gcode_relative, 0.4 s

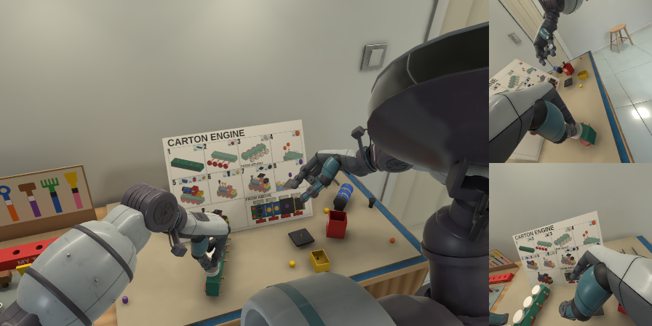R 627 -83 207, -4 75 -66, 97 -14 -22, 34, tips 22 20 154, 21 95 155, 9 55 92. L 548 183 114, 2 -2 -100, -35 94 -2, 0, tips 21 -49 153, 25 -65 155, 9 -54 92. Base. Camera -66 326 822, 78 -28 -56, -33 -94 2

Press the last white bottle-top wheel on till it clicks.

T2 G91 G1 X0.1 Y0.0 Z-9.8 A0.0 B0.0 C0.0 S0.2
T2 M100 (thumb) 0.3 -1.8 -1.1
T2 M100 (index) 0.7 1.6 0.0
T2 M100 (middle) 0.0 -0.1 -3.2
